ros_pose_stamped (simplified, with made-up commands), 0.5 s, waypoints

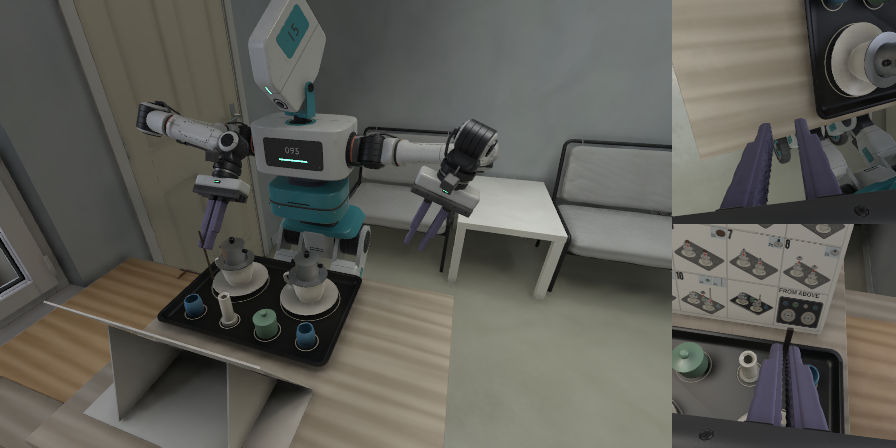R 538 -54 990, 68 0 -73, 1 -100 1, 5. L 401 427 1004, 0 -34 -94, 0 -94 34, 24. Base. Camera 1076 479 1438, -81 -30 -50, -33 94 -3
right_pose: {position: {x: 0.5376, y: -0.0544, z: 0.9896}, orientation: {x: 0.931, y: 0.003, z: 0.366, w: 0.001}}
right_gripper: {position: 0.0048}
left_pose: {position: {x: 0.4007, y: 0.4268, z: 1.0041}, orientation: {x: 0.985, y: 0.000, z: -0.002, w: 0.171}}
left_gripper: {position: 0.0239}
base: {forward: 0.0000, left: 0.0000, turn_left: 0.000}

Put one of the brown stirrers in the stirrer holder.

right_pose: {position: {x: 0.5504, y: -0.0248, z: 0.9887}, orientation: {x: 0.931, y: 0.003, z: 0.366, w: 0.001}}
right_gripper: {position: 0.0003}
left_pose: {position: {x: 0.4007, y: 0.4269, z: 1.0040}, orientation: {x: 0.985, y: 0.000, z: -0.002, w: 0.172}}
base: {forward: 0.0000, left: 0.0001, turn_left: 0.000}
